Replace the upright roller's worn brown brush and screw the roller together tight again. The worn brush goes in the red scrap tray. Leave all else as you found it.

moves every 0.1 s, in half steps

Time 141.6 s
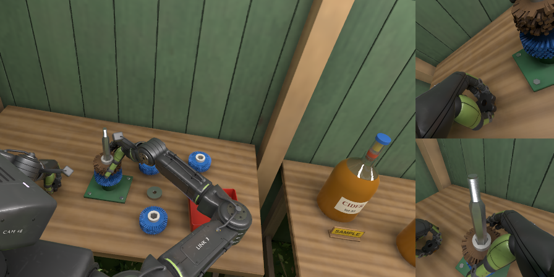C541 R447697429439579489483500598096t515487623i521606624m504607625r487607622l472604602e538666360 L404717417500600500509500400025t513473624i526434626m504434625r490457556l478458551e338634383

hold
hold
hold
R501498496t500506502i500491502m500494500r500494500l500496502 Lt501481494i495511496
R501498494t500512501i500485501m500488500r500488500l500491505
R501498494i500487501m500488500r500488500l500490505
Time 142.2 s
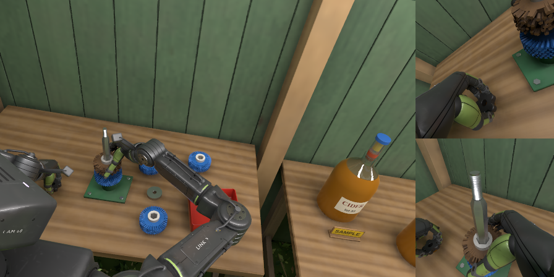C541 R447697429439579489483500598091t515493624i521597626m504600625r487600622l472599605e538666360 L404717417500600500509500400025t514473624i526434626m504434625r490457556l478458551e338634383

R501496494t500506500i500499500m500495500r500496500l500495502 Lt502480494
R501496494t500514503i500492502r500497500l500499500 Lt502477493i495513497m502515494
Rt501533502i500481502m500493501 Li495514496
Rt502548497i499472500m500487500 Lm502516493
Rt502546496i499471500r501493500
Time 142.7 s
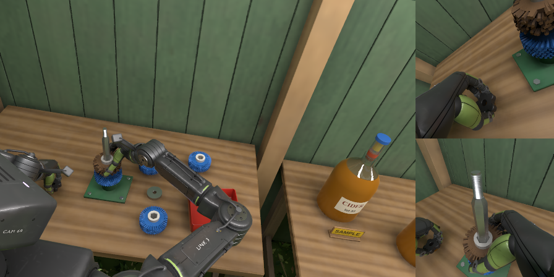C541 R447697428439579489483500598082t515501626i521597625m504598626r487594622l473591608e539666360 L404717417500600500509500400024t514473624i526434626m504434625r490457556l478458551e338634383

Rt502545494i499469499m500484499l499502499 Lt501478493i495513496m502515494
R500496500
R500482498r501493500
R500464498 Lt501479494
R500440498
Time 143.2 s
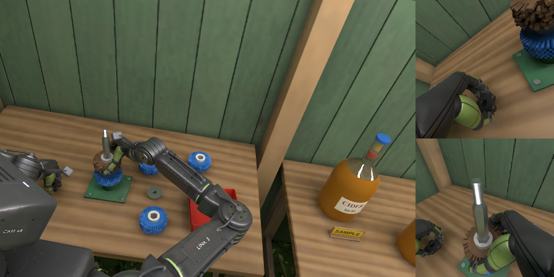C541 R447694428439579489483500598081t516500625i521596625m504597625r487593621l473590609e539665360 L404718417500600500509500400024t514473624i526434626m504434625r490457556l478458551e338634383

R501422496
R501412496
R501410496
R501410496e492450511
R501410496 Lt501480494i495512496m502514494
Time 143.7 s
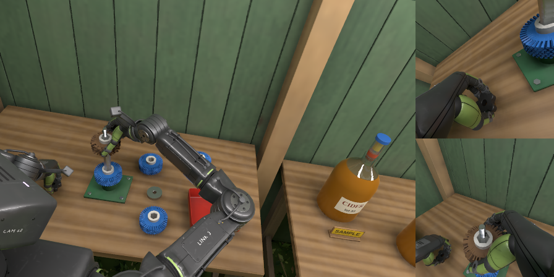C541 R447672429439579489483500599081t516501625i521596625m504597625r487592621l473590609e538654362 L404718417500600500509500400024t514473624i526434626m504434625r490457556l478458551e338634383

R501408496
R501410496
R501422496
R500438498
R500464498 Lt501479493i495513496m501515494
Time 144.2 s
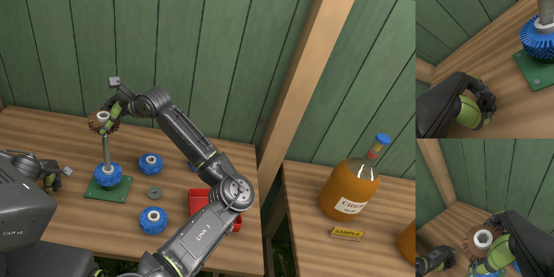C541 R447651428439579489483500599081t516500625i521596625m504597625r487592621l473590609e535644365 L404717417500600500509500400025t514473624i526434626m505434625r490457556l478458551e338634383

R500486498
hold
hold
R523498493500504498500 Lt501478493m502516493
R548500486501510496500
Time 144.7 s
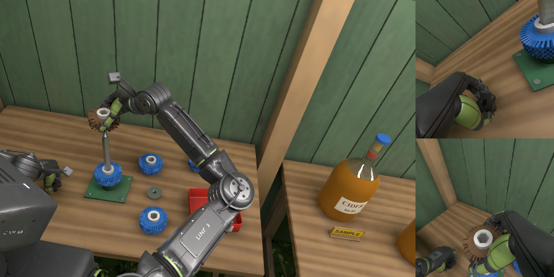C541 R448649428439579490484500599081t516500625i521596625m504597625r487592621l473590609e535644364 L404718417500600500509500400024t514473624i526434626m504434625r490457556l478458551e338634383

R573502480501514494500
R590510476499518492500e556498447
R600520475499520492500e559498437
R600528475499520490500t500545495m501486499r500494501e558510433
R596540475497518490500
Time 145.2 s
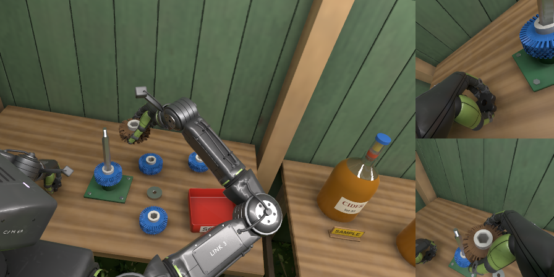C541 R472654423444583500501501600081t516500625i521596625m504597625r487592621l473590609e550644349 L404717417500600500509500400024t514473624i526434626m504434625r490457556l478458551e338634383

R592550476497518492500
R588558480499516492500
R584562479499516492500
R582566479499516492500
R582566479499514494500
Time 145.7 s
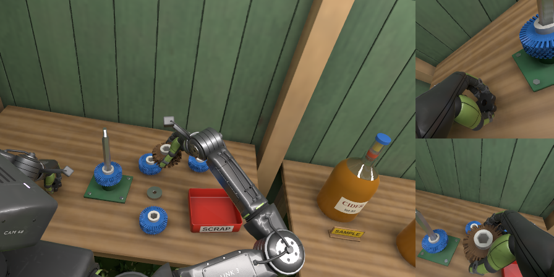C541 R497670417451587507517502599081t515500625i521596625m504597625r487592622l473590609e560651331 L404717417500600500509500400024t514473624i526434626m504434625r490457556l478458551e338634383

R582566479499514494500
R581566481499516492500
R581566481499516492500
R579566481499516494500
R575564480499516494500
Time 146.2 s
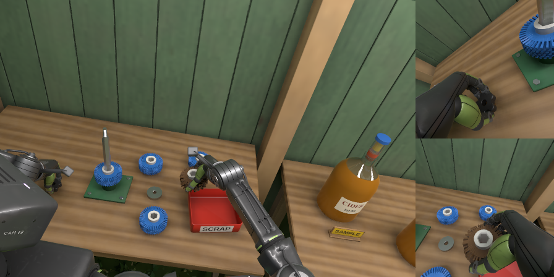C541 R519689412458590512531501595081t515500625i521596625m504597625r487592622l473591609e565654313 L405717417500600500509500400024t514473624i526434626m504434625r490457556l478458551e338634383

R569558483501514494500
R554542487501510494500
R536528489499508496500
R517514494
R504502499
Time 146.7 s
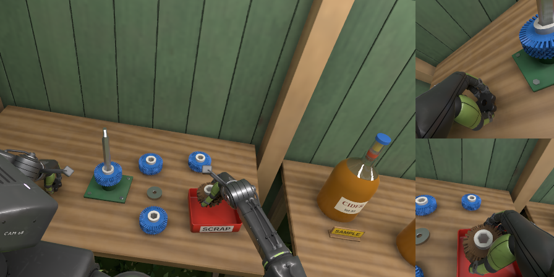C541 R533700409462591515539501592081t515500625i521596625m504597625r487592622l473591609e565655306 L405717417500600500509500400024t514473624i526434626m504434625r490457556l478458551e338634383

hold
hold
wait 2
R496494499
hold
Lt500478493
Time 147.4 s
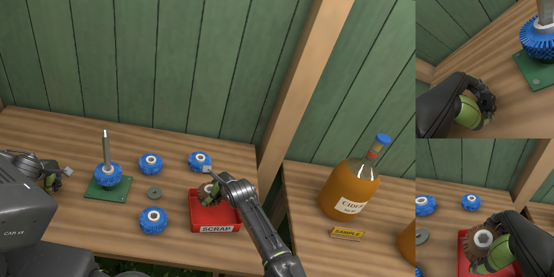C541 R532700409462591515539501592081t515500625i521596625m504597625r487592622l472591608e565655306 L405717417500600500509500400024t514473624i526434626m504434625r490457556l478458551e338634383

hold
hold
R503518496502502500500
R509538495502504500500
R509552495500504500500
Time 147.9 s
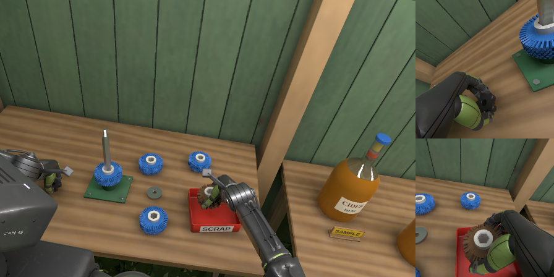C541 R533704409462591516540500592081t515500625i521596625m504597625r487592622l472592608e565655305 L405717417500600500509500400024t514473624i526434626m504434625r490457556l478458551e338634383

R505556497
R500554498500502500500t502544496r501494500
R498548500
R498536500e501500510
R498524498e499498508
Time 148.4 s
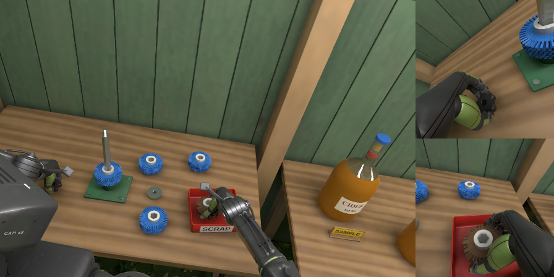C541 R534719408462591516541501591081t515500625i521595625m504596625r487592622l472592608e565657307 L405717417500600500509500400024t514473624i526434626m504434625r490457556l478458551e338634383

R498510498
hold
hold
hold
Rt500523500i500485501m500493500r500497500l500501500
R498500500500498498500t499500500i500500501m500500501r500500501l500500501
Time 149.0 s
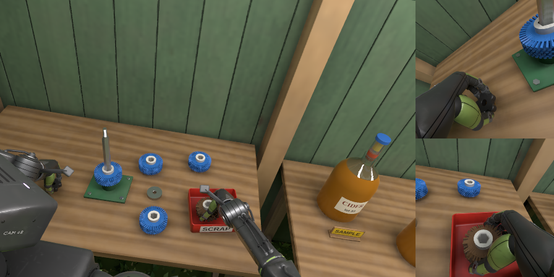C541 R534720408463591517541500591082t515499625i521596625m504596625r487592622l472592608e565657308 L405717417500600500509500400024t514473624i526434626m504434625r490457556l478458551e338634383

Rt500498500i500502500m500502500r500502500l500502499
R498498498500502500500t500496500i500504500m500504500r500504500l500504499
Rt500495500i500504500m500506500r500511499l500508496
R498494500t500494499i500504500m500505500l500509496
R498474498t500497499i500503499l500507496
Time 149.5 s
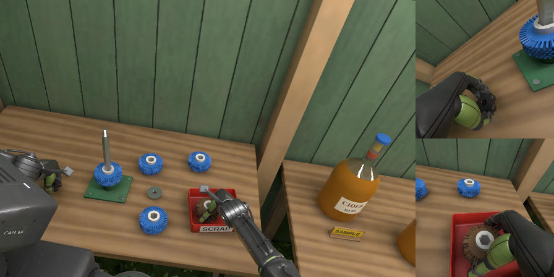C541 R534720409463591517542500591096t515492624i521602625m504603626r487603621l472600604e565657308 L405717417500600500509500400024t514473624i526434626m504434625r490457556l478458551e338634383

R498450500
R497428510502504500500t500499500
R494416527504512503500
R488434559505524507500
R484462585507534509500i500504499
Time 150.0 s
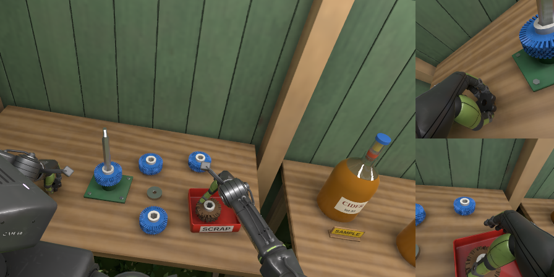C541 R533703418463589524553499585096t515490624i521599626m504604626r487604621l473599605e565656311 L405717416500600500509500400024t514473624i526434626m504434625r490457556l478458551e338634383

R483488599509540509500
R482502603511542510500
R482510603513542512500e462528600
R482510601513542512500e454526599
R481508596511540510500e447526596
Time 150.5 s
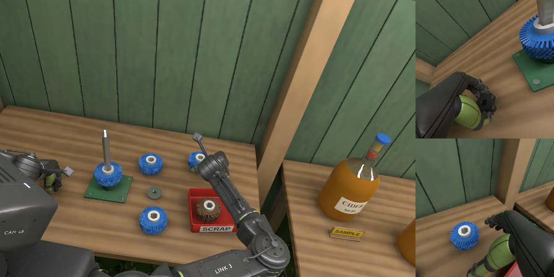C541 R529704447468583546581499559096t515491624i521603625m504604626r487604621l473599605e557663337 L405717417500600500509500400024t514473624i526434626m504434625r490457556l478458551e338634383

R482510586509538507500e442526587
R487508569507530505500e448518568
R492506547505520505500
R495502522504510503500
R497498504502504500500
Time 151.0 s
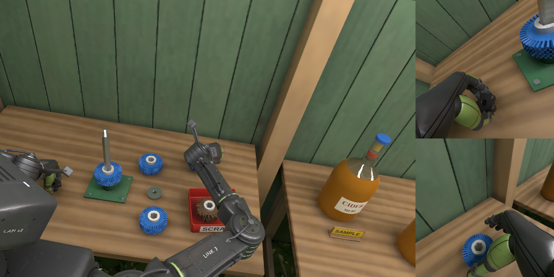C541 R527706461474579556591500541096t515491624i521603625m504604626r487604621l473599605e546667352 L404718417500600500509500400024t514473624i526434626m504434625r490457556l478458551e338634383

hold
hold
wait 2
R500500500
hold
R500498498
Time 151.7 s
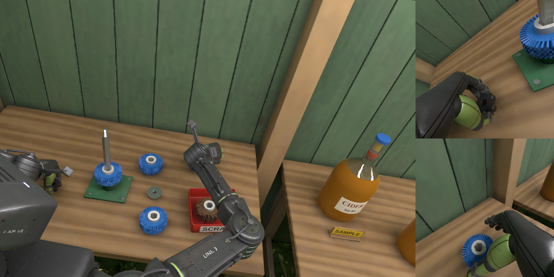C541 R527706461475579556591500541096t515491624i521603625m504604626r487604621l473599605e545667353 L404717417500600500509500400024t514473624i526434626m504434625r490457556l478458551e338634383

hold
hold
R501518504t500497499i500503499m500503500r501503500l499505497
R505538511
R500554514
R496558514
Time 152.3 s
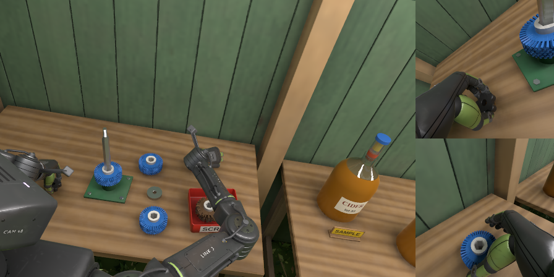C541 R528715464474579556591500542096t515488623i521606624m504606626r488607621l473601604e543671354 L404717417500600500509500400024t514473624i526434626m504434625r490457556l478458551e338634383

R494550511l499504498
R495534507
R497516504
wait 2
R498496498
hold
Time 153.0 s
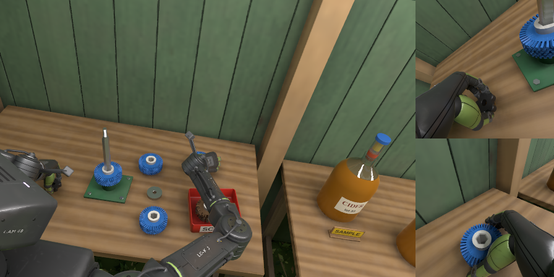C541 R527722465475579556591500541096t515488623i521606624m504606626r488607621l472604602e540675356 L404717417500600500509500400024t514473624i526434626m504434625r490457556l478458551e338634383

hold
R496496497t500515502i500488502m500488500r500487500l500491505
hold
R495496495t500507501i500488501m500489500r500488500l501491504
R495496495t500499500i500502500m500501500r500496500l501497501e499494504
R496496497t501519501i500494501m500497500
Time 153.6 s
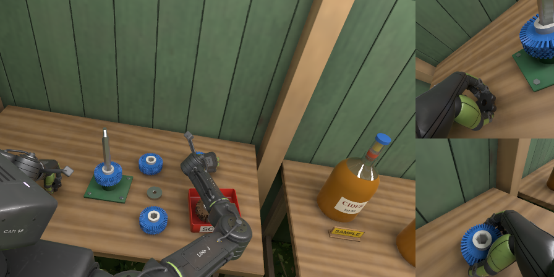C541 R526722465475579556591500541086t515495624i521596626m504596626r488593621l473594607e540674356 L404717417500600500509500400024t514473624i526434626m504434625r490457556l478458551e338634383

Rt502540499i500485502m500493500
Rt503551493i499473501m500486499
Rt503548493m500485499r500492500
Ri499472500m500484499r500491501l500499501
R498494498
